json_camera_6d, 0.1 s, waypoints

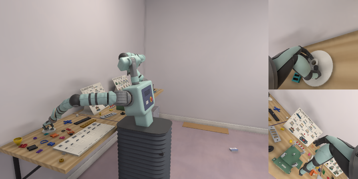R -24 -158 1980, 0 98 22, -92 -9 38, 81, tips 13 -10 103, 18 89 104, 3 90 105. L -715 341 1544, -4 88 47, 99 -2 12, 12, tips 15 -22 91, 15 -55 92, 5 -37 56. Base. Camera 687, 1 -97 -22
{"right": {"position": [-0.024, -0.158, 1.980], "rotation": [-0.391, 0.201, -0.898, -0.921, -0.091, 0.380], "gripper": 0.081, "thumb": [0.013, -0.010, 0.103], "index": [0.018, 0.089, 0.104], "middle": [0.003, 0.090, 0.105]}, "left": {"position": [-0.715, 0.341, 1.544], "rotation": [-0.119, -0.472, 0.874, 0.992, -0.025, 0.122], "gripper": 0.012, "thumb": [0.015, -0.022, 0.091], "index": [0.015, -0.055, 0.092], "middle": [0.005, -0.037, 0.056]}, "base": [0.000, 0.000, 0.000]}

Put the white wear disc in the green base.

{"right": {"position": [-0.024, -0.158, 1.980], "rotation": [-0.391, 0.201, -0.898, -0.921, -0.092, 0.380], "gripper": 0.081, "thumb": [0.013, -0.010, 0.103], "index": [0.018, 0.089, 0.104], "middle": [0.003, 0.090, 0.105]}, "left": {"position": [-0.715, 0.334, 1.543], "rotation": [-0.118, -0.461, 0.879, 0.992, -0.018, 0.124], "gripper": 0.000, "thumb": [0.015, -0.028, 0.088], "index": [0.016, -0.047, 0.088], "middle": [0.005, -0.037, 0.055]}, "base": [0.000, 0.000, 0.000]}
